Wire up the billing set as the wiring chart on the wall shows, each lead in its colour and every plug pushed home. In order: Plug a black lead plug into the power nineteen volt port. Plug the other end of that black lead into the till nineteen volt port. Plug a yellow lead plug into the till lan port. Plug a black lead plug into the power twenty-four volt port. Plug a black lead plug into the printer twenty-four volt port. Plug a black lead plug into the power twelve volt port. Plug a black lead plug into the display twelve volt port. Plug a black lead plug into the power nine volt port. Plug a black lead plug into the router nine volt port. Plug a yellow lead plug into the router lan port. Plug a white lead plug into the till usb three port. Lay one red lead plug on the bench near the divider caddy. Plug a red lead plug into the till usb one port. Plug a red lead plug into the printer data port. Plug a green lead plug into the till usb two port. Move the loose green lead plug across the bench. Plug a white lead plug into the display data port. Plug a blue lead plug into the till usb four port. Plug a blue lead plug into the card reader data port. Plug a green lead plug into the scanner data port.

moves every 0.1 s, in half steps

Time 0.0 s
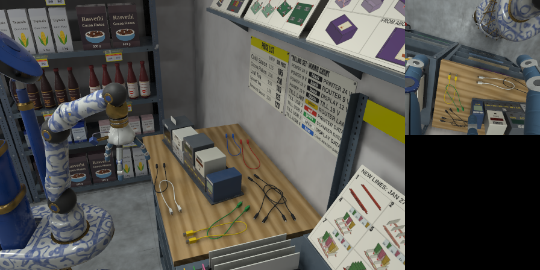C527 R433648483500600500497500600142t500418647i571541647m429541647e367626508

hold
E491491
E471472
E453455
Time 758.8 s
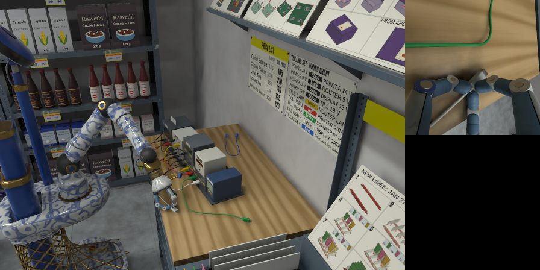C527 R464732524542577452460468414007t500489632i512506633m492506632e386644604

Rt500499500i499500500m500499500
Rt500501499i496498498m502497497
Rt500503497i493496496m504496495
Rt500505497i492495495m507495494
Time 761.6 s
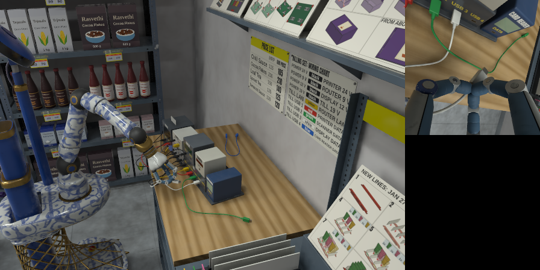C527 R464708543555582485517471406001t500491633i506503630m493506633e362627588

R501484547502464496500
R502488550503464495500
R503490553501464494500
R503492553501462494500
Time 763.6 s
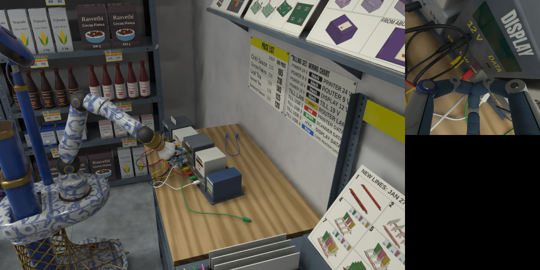C527 R472708580557576530568476431001t500491633i506503631m493506634e365628584

R508500506508510511500
R508500506
hold
hold
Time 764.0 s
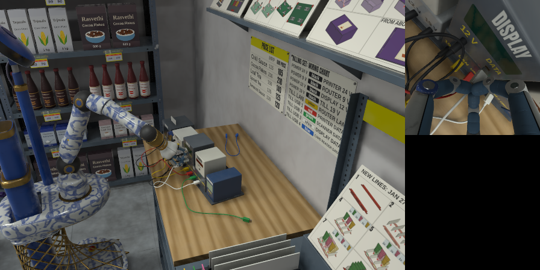C527 R474708581555578531566482427001t500491633i506503631m493506634e367629586

hold
R502498501i496498497
R505498503
R507498504
R507498504
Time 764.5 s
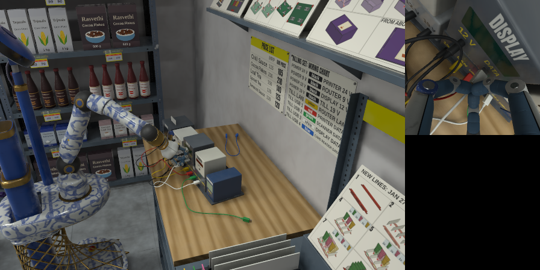C527 R475708582555578531566482427001t500491633i506503631m493506634e368629586

R507500504
R509500504e510504512
R509500504t500507495i494497496m510493492e508504511
Rt500508494i493497495m511492491
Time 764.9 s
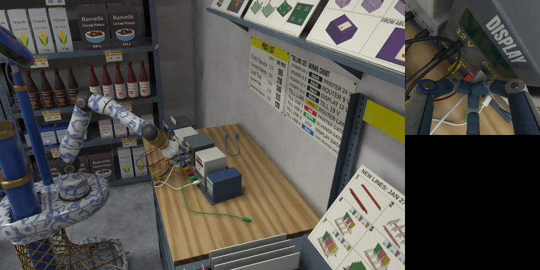C527 R476708582555578530566482427001t500490633i506503630m493506634e369630587

Rt500508495
hold
Rt500509494i492496495
R506502505i492496494m512491490
R508502506
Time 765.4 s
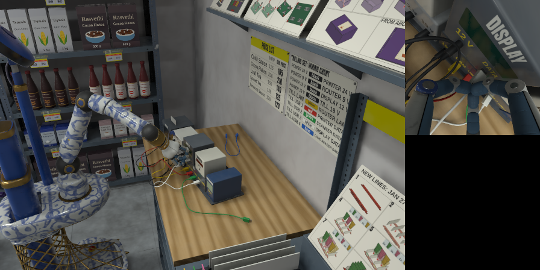C527 R476708582555578530566482427001t500490633i506503630m493506634e369630587

R511500505
R513500506
R512502508
R514502509
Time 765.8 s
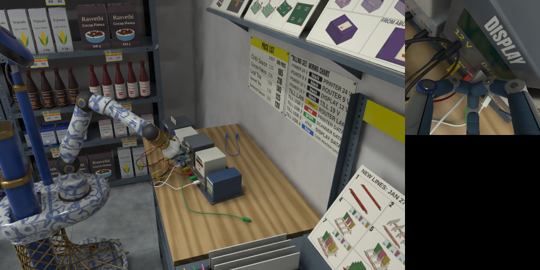C527 R476708582555578530566482427001t500490633i506502630m493505634e370630588

hold
hold
hold
R504500502t500509494i493497495m511493491
R500500500t500503496i499500498m504496494
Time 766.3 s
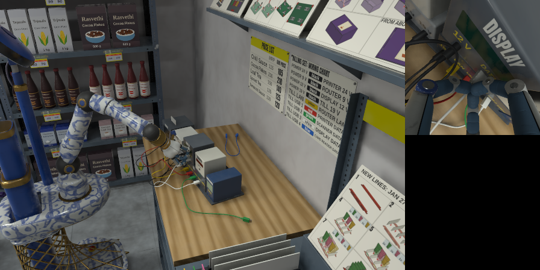C527 R477708583555578530566482427001t500490633i506502630m493505634e370630588

R498500499t500495499i506505501m496501498
R496500498t500492500i509506502m492503499
Rt500492501i509506503m491504500
R498498499m494503501
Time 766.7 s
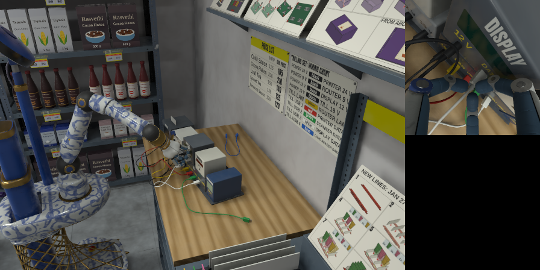C527 R476708582555578531566482427015t500483633i513507632m487508632e370630587

R498494499t500499500m498501501
R496486498498500499500
R492476498491500500500
R488468497485500499500
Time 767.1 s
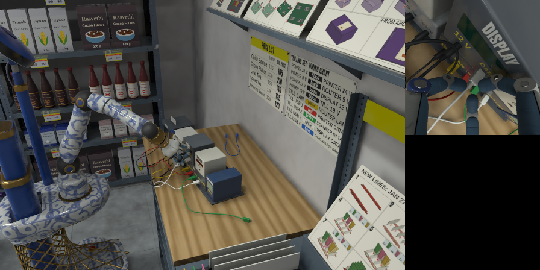C527 R475705582555579528566480428020t500482633i516509633m485509633e367629587

R484458492480500499500
R478456489480500499500
R486472493
R495490497
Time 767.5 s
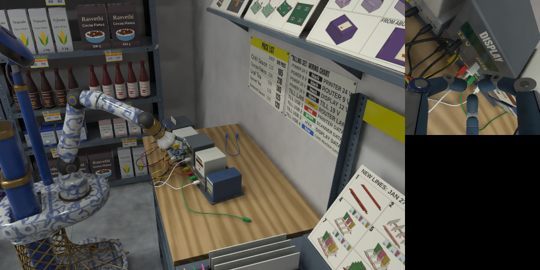C527 R472697580556581519566471431020t500482633i516509633m485509633e360626587

hold
hold
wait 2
R499500502
hold
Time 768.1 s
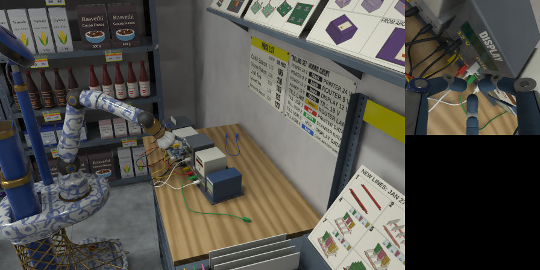C527 R472697580556581519566471431020t500482633i516509633m485509633e360626587

hold
hold
R500498500
R500490500e501488503
R500476500e501474503
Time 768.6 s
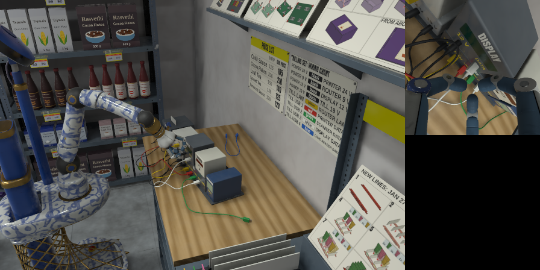C527 R472695580556581519566471431020t500482633i516509633m485509633e360626587

R500466500e500464500
R498456499e498460499
R498448499e496458498
R500452500e498458499
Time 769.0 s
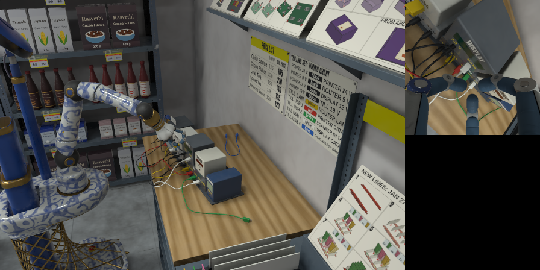C527 R472686580556581519566471431020t500482633i516509633m485509633e359617587

R502456501e500458500
R500458500e500458500
R501458498e500458500
R501458498e500458500
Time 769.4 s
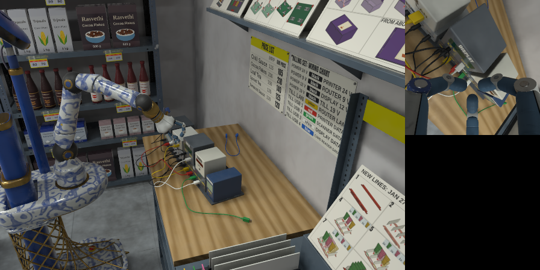C527 R472676580556581519566471431020t500482633i516509633m485509633e360608587

R500458500e500458500
R500458500e500458500
R500460500e500458500
R500458500e500458500
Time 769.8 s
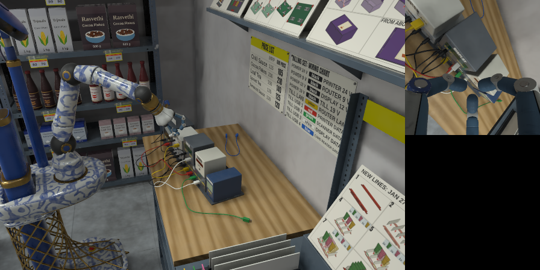C527 R472668580556581519566471431020t500482633i516509633m485509633e360598587

R500458500e500458500
R500458500e500458500
R500460500e500458500
R500462500e502460501
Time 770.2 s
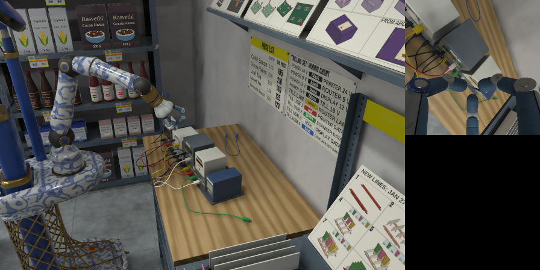C527 R472657580556581519566471431020t500482633i516509633m485509633e360589587

R500470500e504462502
R500482500e502472501
hold
hold
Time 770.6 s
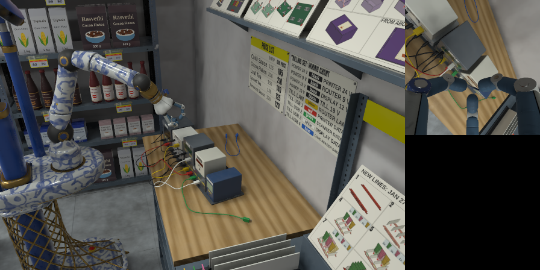C527 R472654580556581519566471431020t500482633i516509633m485509633e360583587

hold
hold
hold
B503501500
B509503500
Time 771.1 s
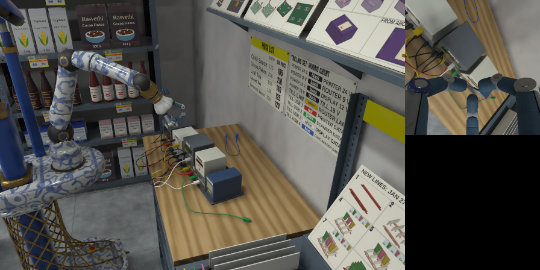C527 R472654581556581519566471431020t500482633i516509633m485509633e360583587

B517505500
B525507500
B531509500
B536511500
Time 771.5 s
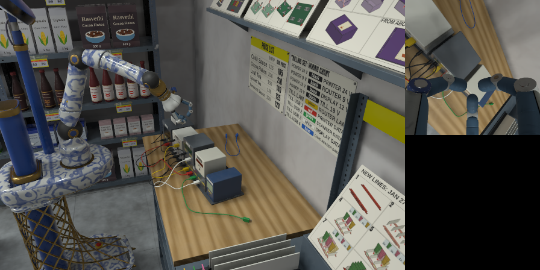C527 R482654589556581519566471431020t500482633i516509633m485509633e368583594

B539512500
B541512500
B542512500
B540512500
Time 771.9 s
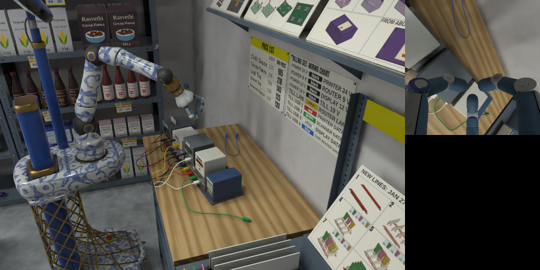C527 R496654602556581519566471431020t500482633i516509633m485509633e382583607

B536511500
B530509501
B524508501
B518506500
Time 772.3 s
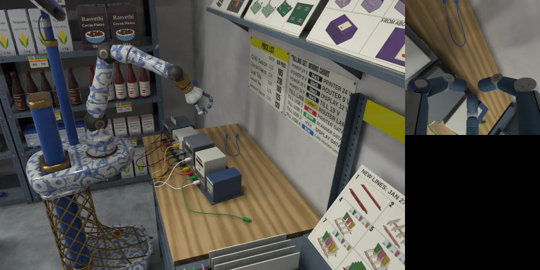C527 R505654611556581519566471431020t500482633i516509633m485509633e393583617

B509502500
hold
hold
hold
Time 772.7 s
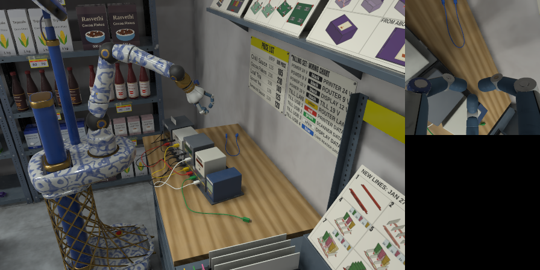C527 R506654612556581519566471431020t500482633i516509633m485509633e394583618

hold
hold
hold
hold
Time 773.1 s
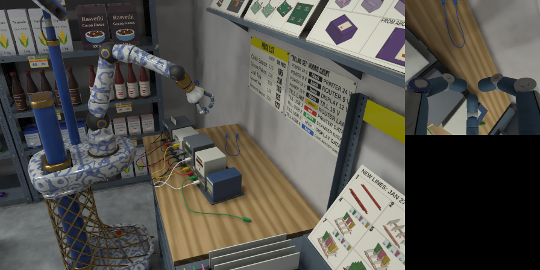C527 R506654612556581519566471431020t500482633i516509633m485509633e394583618

R514528531501490498500t500497500i502501500m497502500
R526554564501480498500t500495500i504502500m496502500
R534564577501476498500t500496500
R532564576502476496500
